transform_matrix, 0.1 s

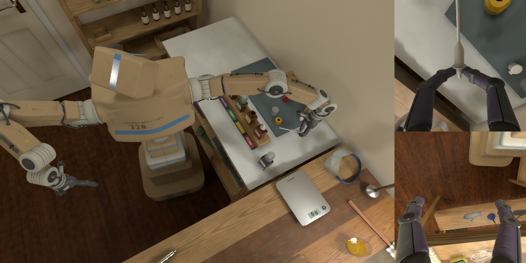R 302 -362 185, 0 0 -100, 0 100 0, 126, tips 0 -74 146, 0 74 147. L 255 749 64, 9 -14 -99, -84 52 -15, 8, tips 0 12 145, 0 -14 146. Base. Camera 617 96 1145, -42 10 -90, 25 97 -1
right matrix: -1.000 0.001 -0.002 0.302 0.001 1.000 -0.001 -0.362 0.002 -0.001 -1.000 0.185; gripper: 0.126; thumb: 0.000 -0.074 0.146; index: 0.000 0.074 0.147
left matrix: -0.537 -0.839 0.089 0.255 -0.840 0.523 -0.145 0.749 0.075 -0.152 -0.985 0.064; gripper: 0.008; thumb: 0.000 0.012 0.145; index: 0.000 -0.014 0.146
base: 0.000 0.000 0.000

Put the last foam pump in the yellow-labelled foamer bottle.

right matrix: -1.000 0.001 -0.002 0.301 0.001 1.000 -0.001 -0.362 0.002 -0.001 -1.000 0.185
left matrix: -0.668 -0.730 0.144 0.243 -0.740 0.632 -0.232 0.741 0.078 -0.261 -0.962 0.119; gripper: 0.000; thumb: 0.000 0.002 0.141; index: 0.000 0.000 0.140
